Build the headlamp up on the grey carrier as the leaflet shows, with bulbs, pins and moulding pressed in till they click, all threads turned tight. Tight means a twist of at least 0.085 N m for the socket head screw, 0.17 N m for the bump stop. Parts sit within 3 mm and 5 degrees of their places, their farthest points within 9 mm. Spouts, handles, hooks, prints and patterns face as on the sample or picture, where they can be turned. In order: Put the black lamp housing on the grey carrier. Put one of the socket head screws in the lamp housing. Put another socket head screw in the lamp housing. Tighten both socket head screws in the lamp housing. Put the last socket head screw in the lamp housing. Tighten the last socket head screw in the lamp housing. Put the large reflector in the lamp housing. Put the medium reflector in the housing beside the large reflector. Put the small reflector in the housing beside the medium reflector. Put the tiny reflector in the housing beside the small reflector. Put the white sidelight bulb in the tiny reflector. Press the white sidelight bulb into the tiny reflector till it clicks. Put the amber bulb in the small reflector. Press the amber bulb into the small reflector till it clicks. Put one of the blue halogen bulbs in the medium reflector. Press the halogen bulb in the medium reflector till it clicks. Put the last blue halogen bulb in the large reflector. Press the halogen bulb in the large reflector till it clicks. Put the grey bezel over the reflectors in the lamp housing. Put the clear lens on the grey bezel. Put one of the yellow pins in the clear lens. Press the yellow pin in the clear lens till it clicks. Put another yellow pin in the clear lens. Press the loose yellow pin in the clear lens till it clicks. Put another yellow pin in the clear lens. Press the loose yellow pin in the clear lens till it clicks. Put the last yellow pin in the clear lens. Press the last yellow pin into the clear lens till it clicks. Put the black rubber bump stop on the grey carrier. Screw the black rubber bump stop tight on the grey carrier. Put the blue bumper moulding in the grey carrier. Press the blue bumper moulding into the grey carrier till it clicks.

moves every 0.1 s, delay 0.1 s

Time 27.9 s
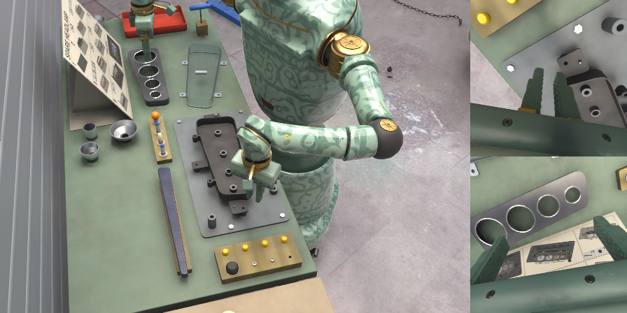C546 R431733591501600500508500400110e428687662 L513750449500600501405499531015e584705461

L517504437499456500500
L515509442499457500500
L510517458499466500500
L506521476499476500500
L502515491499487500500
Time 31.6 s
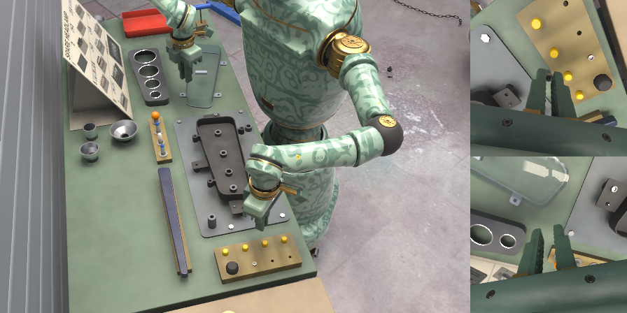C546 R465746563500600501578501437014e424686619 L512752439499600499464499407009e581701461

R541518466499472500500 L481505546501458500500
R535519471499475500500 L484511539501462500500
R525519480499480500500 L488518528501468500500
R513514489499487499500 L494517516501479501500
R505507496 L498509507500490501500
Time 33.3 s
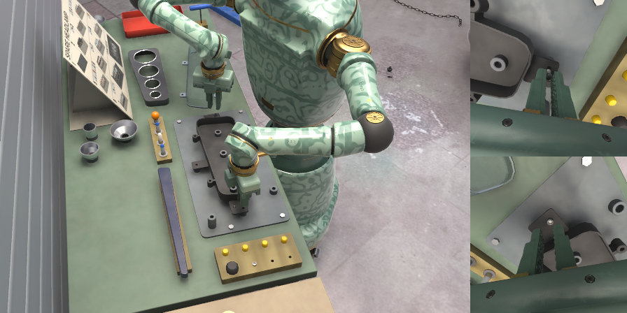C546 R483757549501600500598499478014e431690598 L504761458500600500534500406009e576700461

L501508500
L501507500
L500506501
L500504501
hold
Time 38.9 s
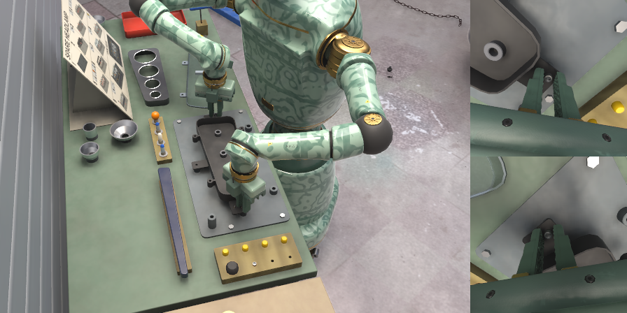C546 R484765549500600500598500478014e431695596 L504764458500600500579500438015e576700461

L500499500500446500500
L500499500500446500500
L501500501500445500500
L501500500500449500500
L500499500500468500500
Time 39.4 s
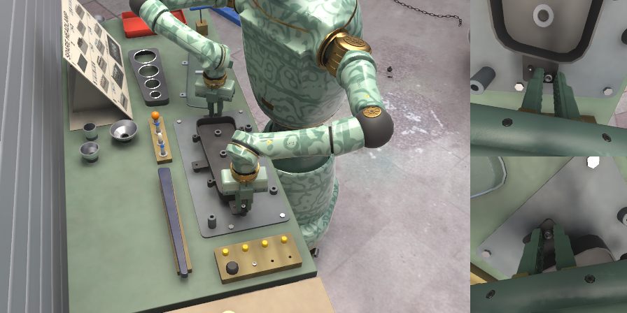C546 R484765549500600500598500478014e431695596 L504764458500600501598500521015e575696461

L500499500500488500500
L500499501
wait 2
L500500501
L500500502
hold
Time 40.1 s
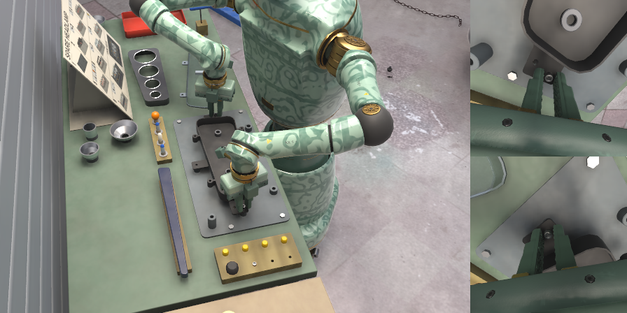C546 R484765549500600500598500478014e431695596 L504764458500600501588500548015e574695461

hold
hold
R500499501500500500485 L500499500500499500486
hold
hold
hold
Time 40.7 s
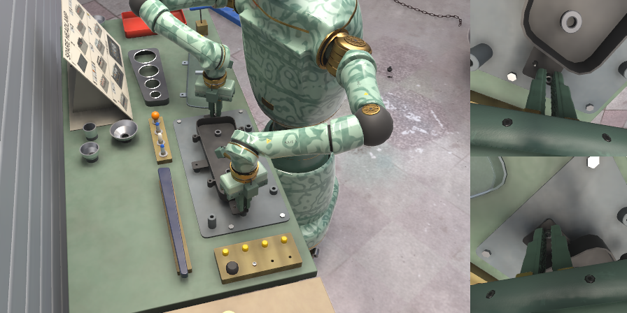C546 R484765549500600500598500478008e431695596 L504764458500600501587500549009e574694461

R501500501500512500500 L501500501500512500500
R501500501499532500500 L500500501500534501500
R501500501499548500500 L500500501500550501500
R501500501500554500500 L500500501500555500500
R501500501500555500500e499517501 L500500501500556500500
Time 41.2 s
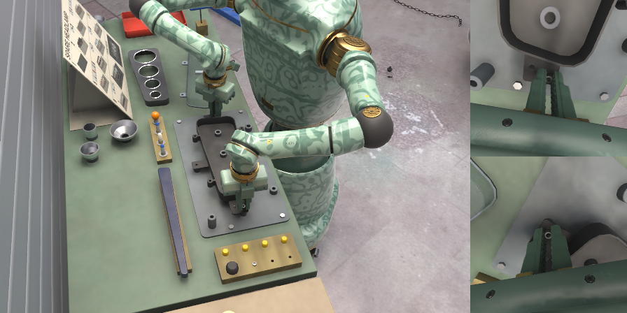C546 R484765549500600500576500435008e430699596 L504764458500600501600500500009e575698461

R501500501500554500500 L500500501500556501500
R501500501500554500500 L500500501501556500500
R501500501500555500500 L500500501501555500500
R501500501500555500500e500519500 L500500501501555501500
R501500501500555500500 L500500501500556501500e501506500
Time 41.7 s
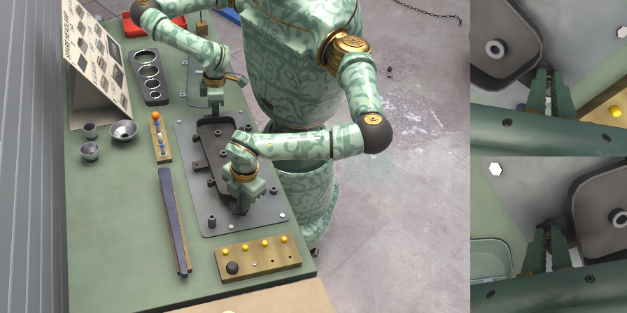C546 R484765549500600501488500401008e430707597 L504764458500600501554501416009e576702461

R501500501500554500500 L500500502500556500500
R501500501500555500500e502520500 L500500502501556500500
R501500501500554501500 L500500502501556500500
R501500501500554501500 L500500502501555500500
R501500501499554500500 L500500502501555501500
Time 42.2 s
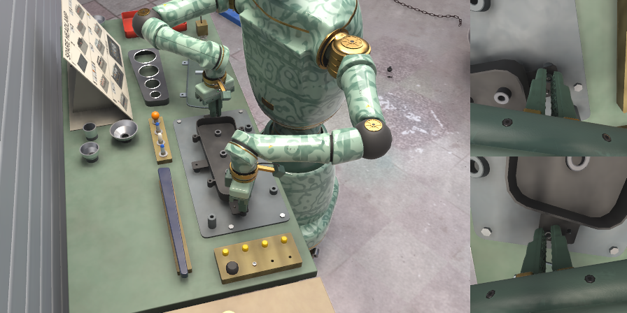C546 R484765549500600501411500454008e431717597 L504764458500600501458501409009e576706461

R501500501499554500500 L500500502501556500500
R501500501500554501500 L500500502501556500500
R501500501500554501500e503507499 L500500502501556500500e500505501
R501500501500554500500e501502500 L500500502501556500500
R501500501500554500500e500501500 L500500502501556501500
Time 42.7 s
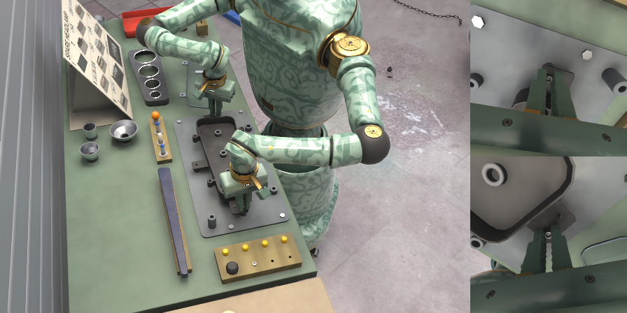C546 R484765549500600501412500548008e432722598 L504764458501600501401501487009e576709461

R501500501500555501500e500500500 L500500502501556500500
R501500501500555501500e500499500 L500500502500556500500
R501500501500554500500e500498500 L500500502500555501500
R501500501500554500500e500500500 L500500502501556500500
R501500501500554500500e500502500 L500500502501556500500
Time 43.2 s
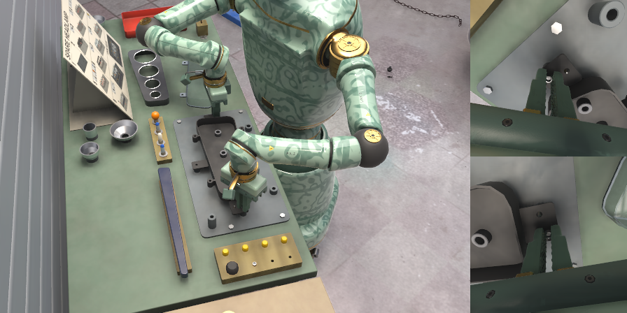C546 R484765549501600500482500598008e432722598 L504764458501600500428501569009e576713461

R501500501500554500500e500502500 L500500502501556501500
R501500501500555500500e500501500 L500500502501556501500
R501500501500554501500 L500500502501556500500
R501500501500542501500 L500500502501544500500
R501500501500522500500 L500500502501522500500
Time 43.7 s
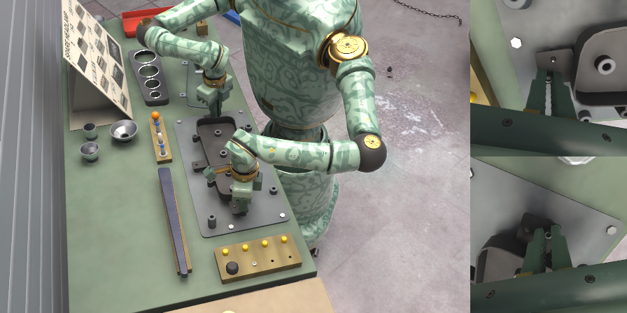C546 R484765549500600500577500564008e432725598 L504764458500600500529500596009e575718462

hold
hold
R501500501500499500510 L500500502501500500510
R501500502500499500506 L500500502501500500506
R501500501
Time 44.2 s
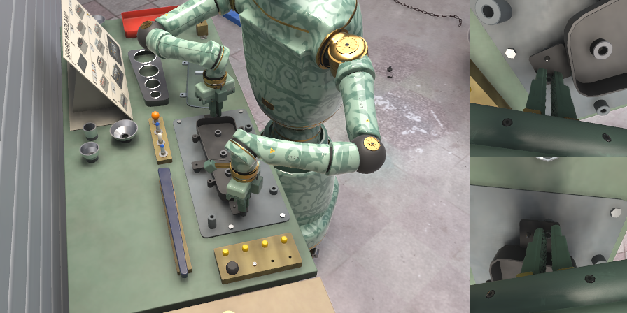C546 R484765549500600500583500555018e433725598 L504764458500600500540500592009e575718462

hold
hold
hold
R500499500500497500500 L501499500500496500500
R500500501500479500500 L500499500499477500500
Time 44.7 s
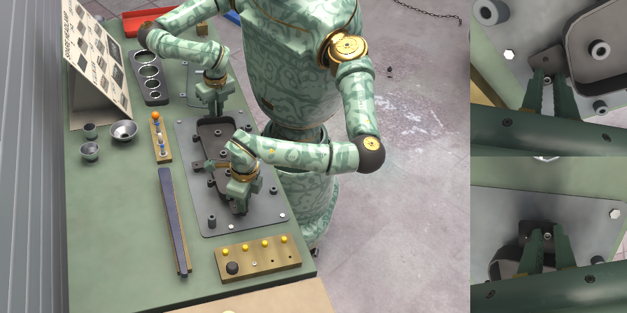C546 R484765549500600500583500555014e433725598 L504765459500600500539499592015e575718462

R500500501500458500500 L500499500499457500500
R500499500500448499500 L500499500500447500500
R500499500500446499500 L501499501500445500500
R500499500500446500500 L501500501500445500500
R500499501500446500500 L501500501500445500500
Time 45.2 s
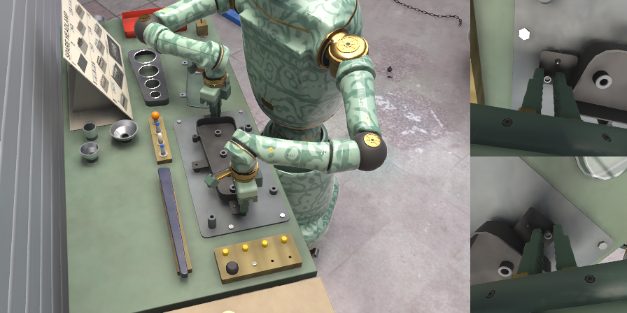C546 R484765549501600500520500598014e430716598 L504765459501600500461500592015e576714461

R501499501500446500500 L500499500500444500500
R501499500500445500500 L500499500500444500500
R500499500500445500500 L500499500499444499500
R500499500500446499500 L501499499499444499500
R500500500500446499500 L500500500500444500500
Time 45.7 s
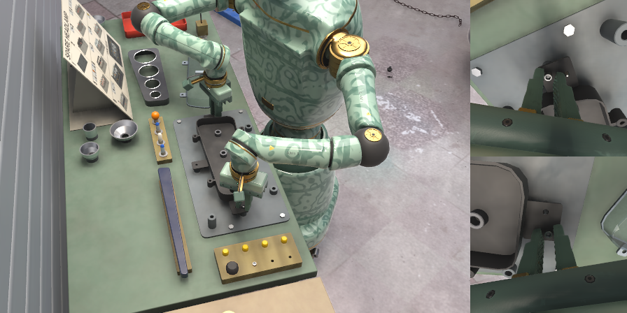C546 R484765549500600500429500571014e430706597 L504765459501600501401501517015e575710461

R500499500500445500500 L501499500500445500500e501489499
R500499501500445500500 L501499500500445500500
R500499501500446500500 L500499500500445500500
R500499500500446500500 L500499501500445500500
R501499500500446500500 L500499501500444500500
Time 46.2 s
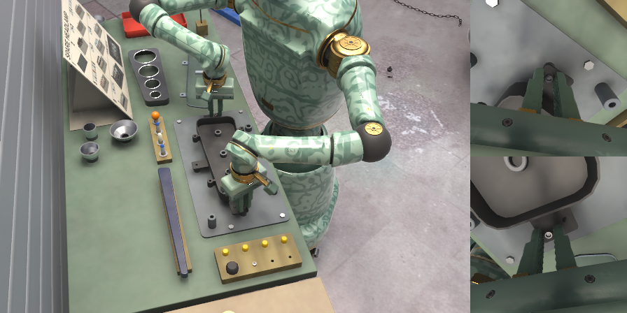C546 R484765549500600501402500481014e430698596 L504765459500600501433501426015e576706461

R500500500501446500500 L501500501500444499500
R500500500500446500500 L500500500500445499500
R500499500500446500500 L500499500500445500500
R501499501500446500500 L500499501500445500500
R500499501500446500500 L501499501500445500500e499488501
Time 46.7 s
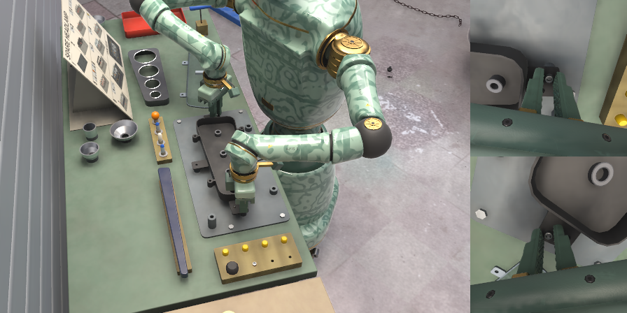C546 R484765549499600500461500408014e432690595 L504765459500600501526501404015e576703461

R500500500501446500500 L500499500500445500500
R500499500501446500500 L500499500499444500500
R501500500500445500500 L501500500500444500500
R500499500500445500500e502492500 L500499500500445500500
R500499501500445500500 L501499500500444500500
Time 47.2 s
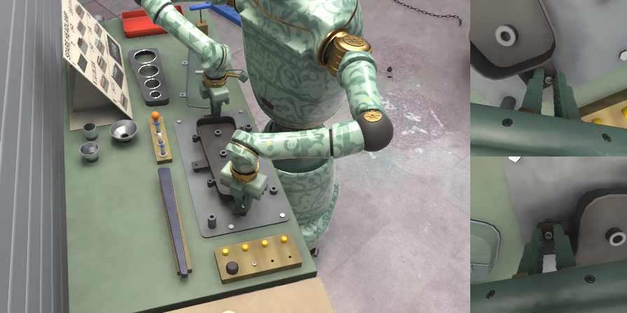C546 R484765549499600500555500417014e434684595 L504765459499600501595501470015e575698461

R500499500501446500500 L501499501500444500500
R501499500501450500500 L500499501500449500500
R501499500500467500500 L500500500500467500500
L500500500500487500500
hold
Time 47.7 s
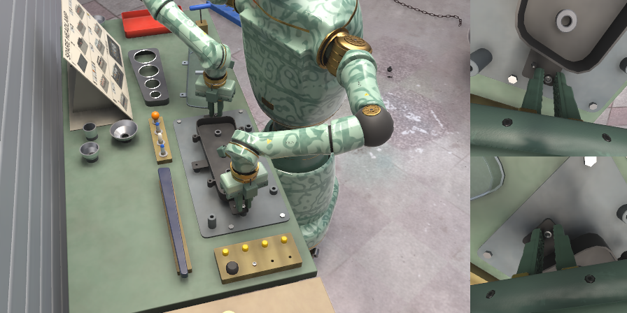C546 R484765549500600500598500478014e435681594 L504765459500600501589500545015e575695461

hold
R500500500500500500485 L501499500500500500486
hold
hold
hold
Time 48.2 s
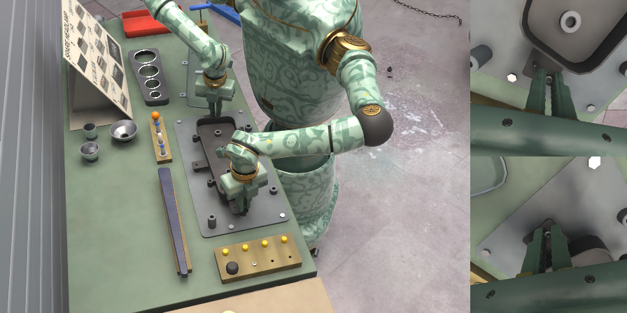C546 R484765549500600500598500480008e435681594 L504765459500600501588500547009e575695461

R500500501500504500500 L500499501500504500500
R500500501500522500500 L500499501499523500500
R500501500500543500500 L501500500499543500500
R500501500499553500500 L501500500500553500500
R500501500499556499500 L501500500500555500500
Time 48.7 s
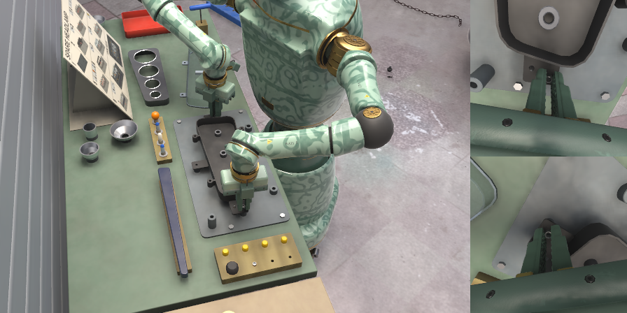C546 R484765549499600500576500435008e434684595 L504765458500600500600500498009e575697461

R500501500499556499500 L500500500500555500500
R500501500499556500500 L500500500500555500500e501504500
R500501500499556500500 L500500500500556500500
R500501500499555500500 L500500500500555500500
R500501500499555500500 L500500501500555501500
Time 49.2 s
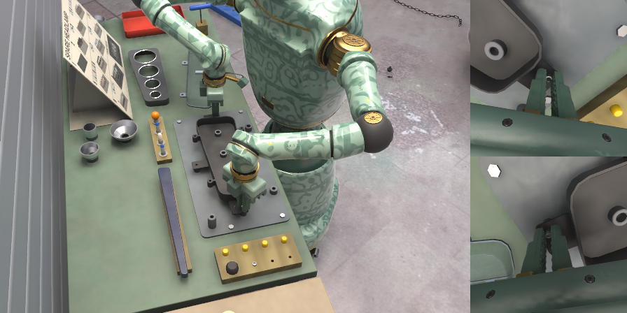C546 R484765549500600500486500401008e432689595 L504765458499600501553501415009e576701461

R500501500499556500500 L500500501500556500500
R500501500499557500500 L500500501500556500500
R500501499499556500500e496519501 L500500501500556500500
R500501499499556500500 L500500501500556500500
R500501499499556500500 L500500501500556500500
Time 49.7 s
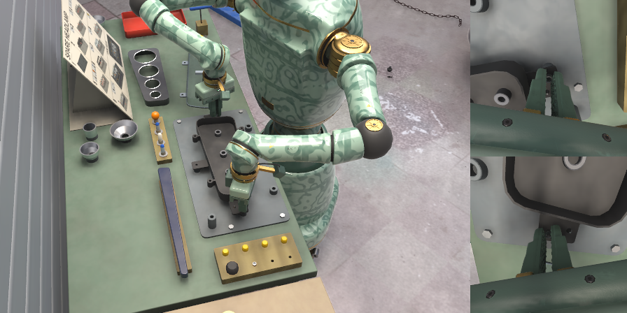C546 R484765549500600501414500450008e431695596 L504765458500600501466500406009e576705461

R500501499499556500500 L500500501500556500500
R500501499499556501500 L500500501501556500500e500504500
R500501499499556501500 L500500501501555500500
R500501499499556501500 L500500501500556500500
R500501499499556501500 L500500501500556500500
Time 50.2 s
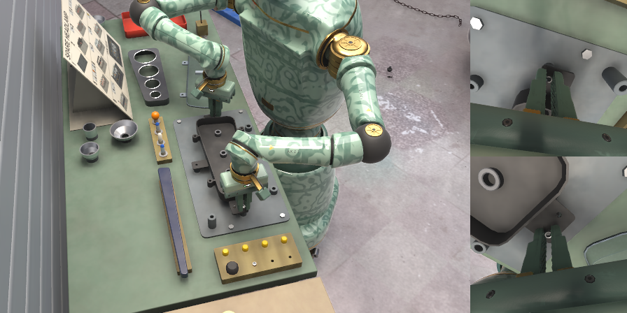C546 R484765549500600501411500546008e430704597 L504765458500600501402500478009e576708461

R500501499499556501500 L500500501500555500500
R499501499499556500500 L501500501500555500500
R499501499499556500500 L501500501501556500500
R499501500499556500500 L501500501501556500500
R499501500499556501500 L501500501500555501500
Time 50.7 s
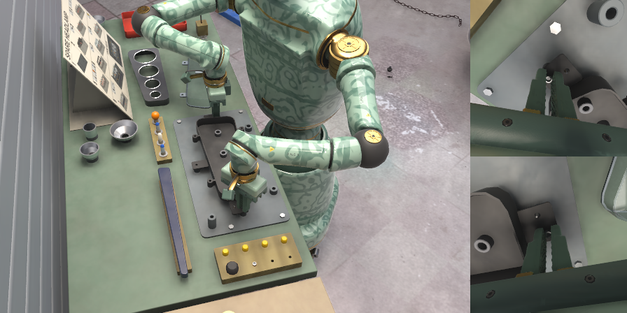C546 R484765549500600500491500600008e430712597 L504765458500600501430500571009e576713461

R499501500499556501500e504523502 L501500501500555501500
R499501500499556501500 L501500501500555500500
R500501500499555500500 L501500501500555500500
R500502500499552500500 L501500500500552500500
R500502500500534500500 L501500500500534500500
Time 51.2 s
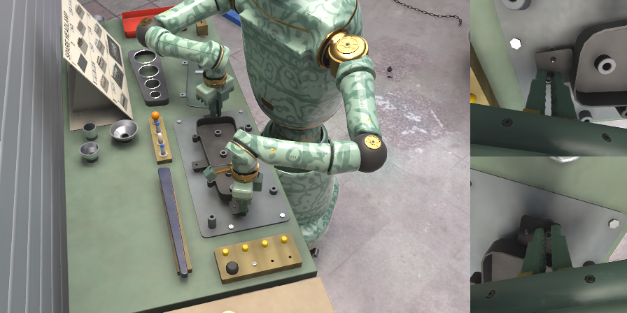C546 R484765549500600500579500561008e432723598 L504765458500600500521500598009e576717462

R500501500500513500500 L501500500500513500500
hold
hold
R500501500500500500510 L501500500500499500510
R500501500500500500506 L501500500500499500506
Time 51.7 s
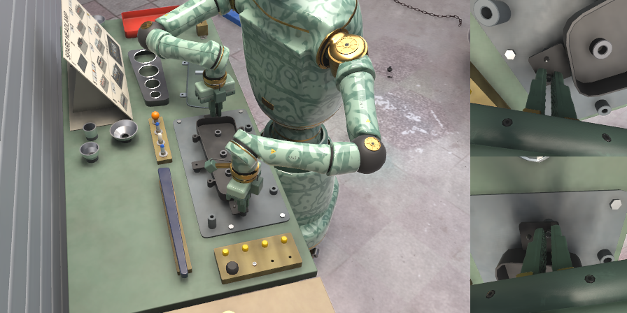C546 R484765549500600500590500544013e433726598 L504765458500600500541500591017e576719462

hold
R500500501 L500499501
R500500501500496500500 L500499501500496500500
R500500501500477500500 L500499501500478499500
R500499500500457500500 L500499500500458499500
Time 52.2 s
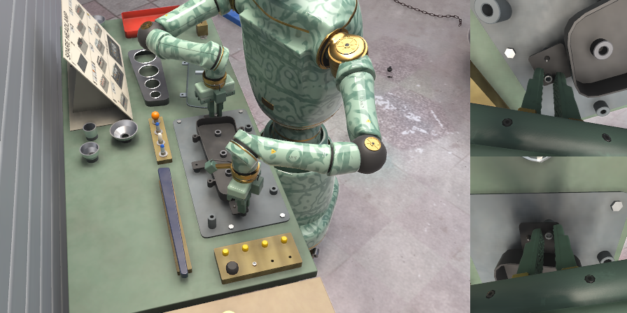C546 R483766549500600500584500555014e432725598 L504765458500600500529500596015e576718462

R500499500500447500500 L500499500500446500500
R501499500500445500500 L500499500500444500500
R501499501500445500500 L501500501500444500500
R500499501500445500500 L501500501500445500500
R500499500500444500500 L500499501500444500500e501488499
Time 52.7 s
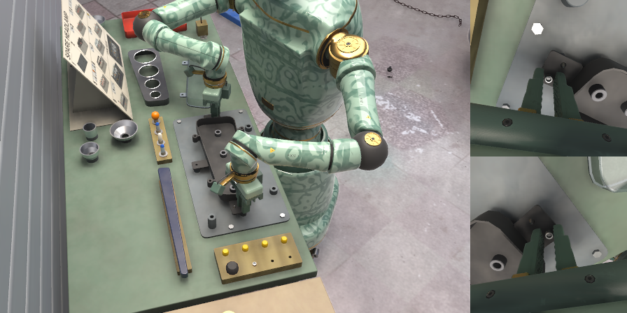C546 R483766549500600500501500600014e430714598 L504765458500600501436499577015e576714461

R500499500500445500500 L500499500500444500500
R501499501500445500500 L500499500500444500500
R500500501500444500500 L501500500500444500500
R500499500500444500500 L500499501500444500500
R500499500500445500500 L501499501500445499500
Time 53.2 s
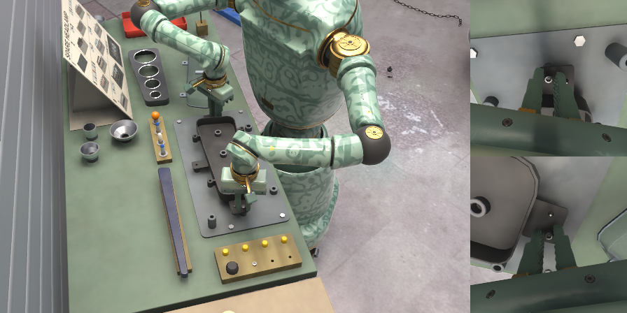C546 R483766549500600500416500554014e430705597 L504765458499600501401500486015e576709461

R501499500500445500500 L500499501500445500500
R501499501500445500500e501487499 L500500500500444500500
R500499501500445500500 L500499500500444500500
R500499500500444500500 L500499500501444500500
R500500500500444501500 L500499501501444500500
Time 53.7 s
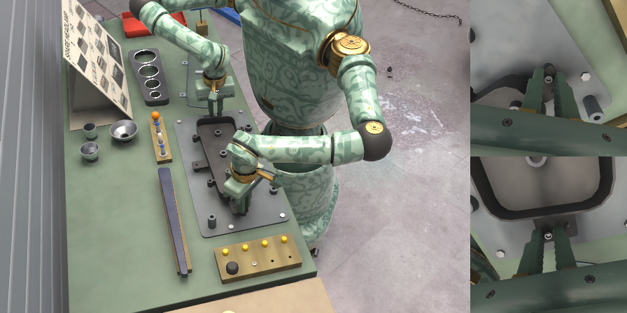C546 R483765549500600499409500459014e430697597 L504765458499600501459500409015e576706461

R501500500500445501500 L501499500500445500500e499489500
R501499501501445500500 L501499501500444500500
R500499501501445500500 L500499501500444500500
R500499500500445500500 L500500500500445499500
R500499500500444500500 L500499500500444500500
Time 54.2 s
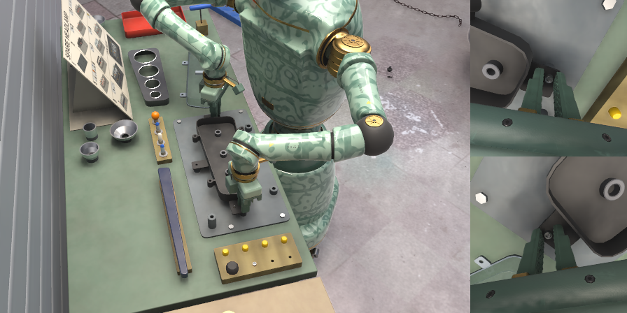C546 R484766549500600500476500403014e432691596 L504765459499600500546501411015e576702461

R500499501501444500500 L501499500500444500500
R501499501501444500500 L501499500500444500500
R500499500500445500500 L500499500500445500500
R500500500500445500500 L500500501500444500500e498488501
R500500501500445501500 L500499501500444500500
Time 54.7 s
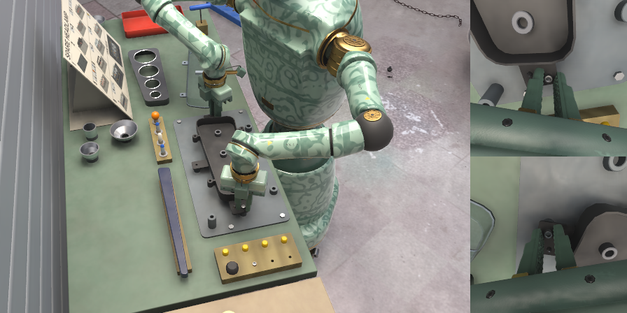C546 R484765549500600500569500427014e434684595 L504765458500600500600500491015e575698461

R501499501500448501500 L501499500500448500500
R501499500500466500500 L501499500500466500500
hold
R500500500500498500500
R500499501
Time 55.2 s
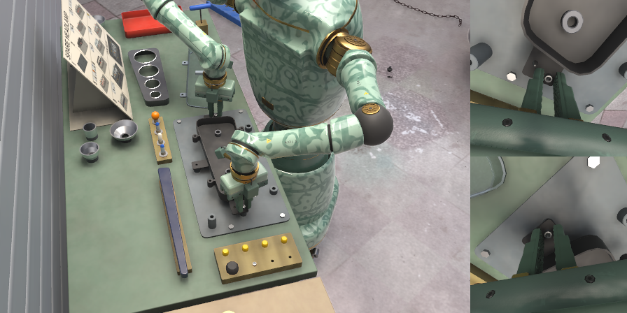C546 R484766549500600500598500479014e435681594 L504765458500600500587500549015e574694461

R500499501500500500485 L501500501500500500485
hold
L500500500
hold
R500500500500504500500 L501500500500504500500
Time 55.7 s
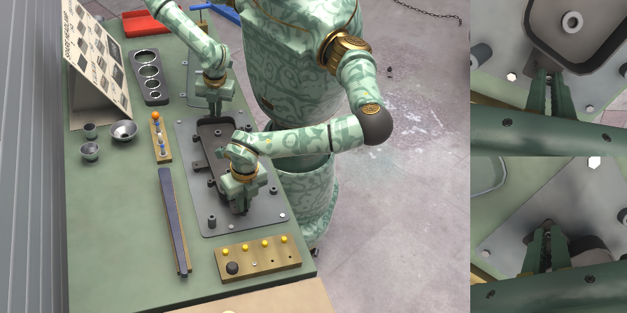C546 R484765549500600500598500479008e435681595 L504765458500600500587500550009e574694461

R500500501500523500500 L501500501500523500500
R500501501500543500500 L500500501500543500500
R500501501500553500500 L500500501500553500500
R500501501500555500500 L500500501501555500500
R500501501500556499500 L501500501501555500500
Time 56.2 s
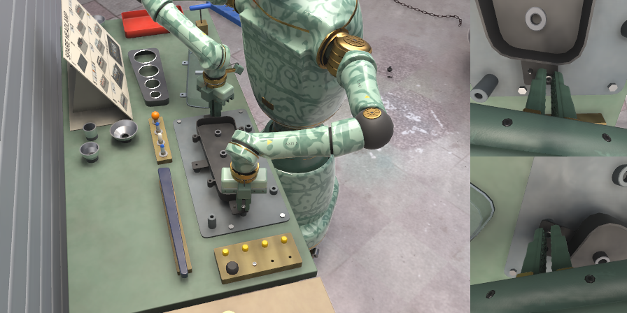C546 R484765549500600500561500421008e434684595 L504765458500600500598500481009e575698461

R500501500500556499500 L501500501500556500500
R500501500500556499500 L500500501500556500500
R500501500500556500500e495517502 L500500501500555500500
R500501500499556500500 L500500501500556500500
R500501500499556500500 L500500501500556499500
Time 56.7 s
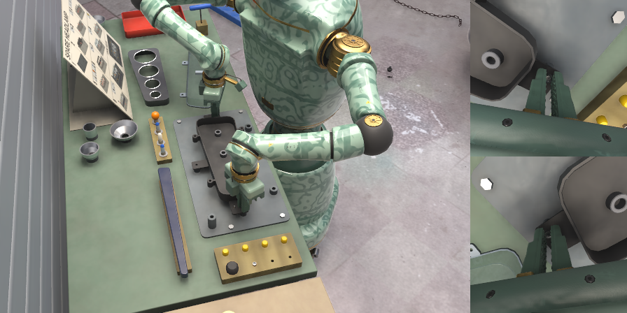C546 R484765549500600500466500406008e432691596 L504765458500600500537501407009e576702461

R501501500499556500500 L500500501500556499500
R500501500499556500500 L500500501500555500500
R500501500499556500500 L500500501500555500500
R500501500499556500500 L500500501500556500500e500505500
R500501500499556500500 L500500501501556500500
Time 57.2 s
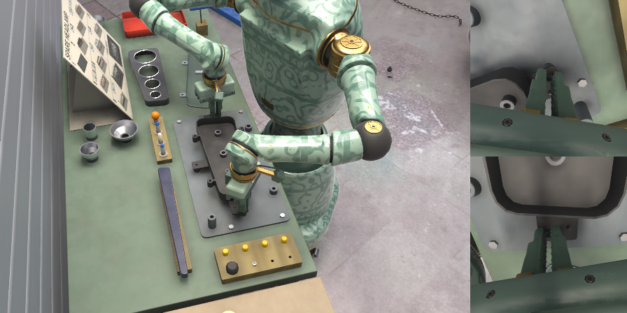C546 R484765549500600500402500478008e430698597 L504765458500600500441500419009e576706461

R500501500499556500500 L500500501501556500500
R500501500499556500500 L501500501500555500500
R500501500499556500500 L501500501500555500500
R500501500499556500500 L500500501500556500500
R500501500499556499500 L500500501500556500500
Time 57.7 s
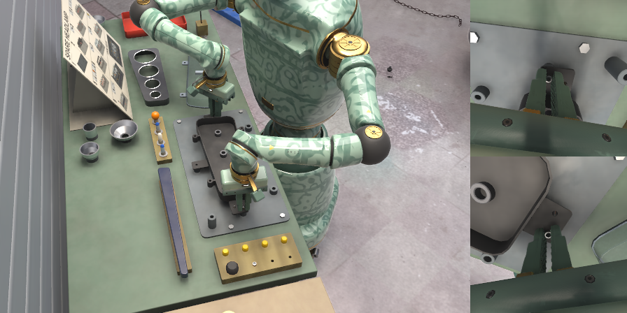C546 R484765549500600499429500571008e430707597 L504765458500600500400500506009e576710461

R500501500499556499500 L500500501500555500500
R500501500500556500500 L500500501500556500500
R500501500500557500500 L501500500500556500500
R500501500500556500500 L501500500500556500500
R500502500500556500500 L501500500500556500500
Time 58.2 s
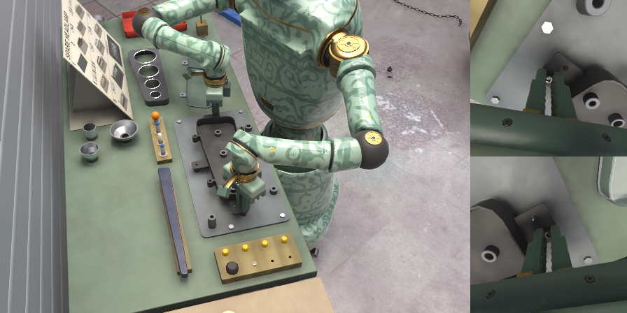C546 R484765549500600499512501599008e430714598 L504765458500600500443500582009e576714461

R500502500499556500500 L500500500500555500500e500506501
R500502501499557500500 L500500501500555500500
R500502501499553500500 L500500500500552500500
R500502501500534499500 L501500500500534500500
R500502501500514499500 L501500500500513500500
